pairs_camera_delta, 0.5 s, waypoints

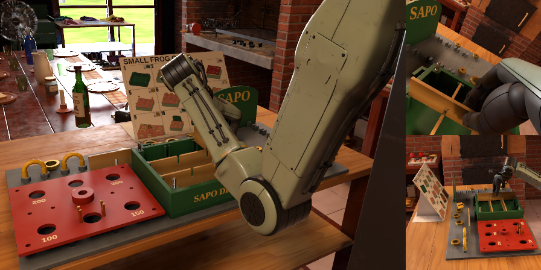R 36 16 985, -5 83 56, 86 -25 45, 0, tips 20 45 149, 31 65 150, 8 64 150, -13 51 68. Base. Camera 522, 3 -92 -39

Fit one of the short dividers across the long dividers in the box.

position x=-1 y=+13 z=+5 rotation rx=-0.5 ry=+0.0 rz=-0.1 grip=-1 thumb thumb_x=+2 thumb_y=+21 thumb_z=-8 index index_x=-2 index_y=-9 index_z=-4 middle middle_x=-1 middle_y=-11 middle_z=-6 ring ring_x=+0 ring_y=-1 ring_z=+0 | base forward=+0 left=+0 turn_left=+0.0
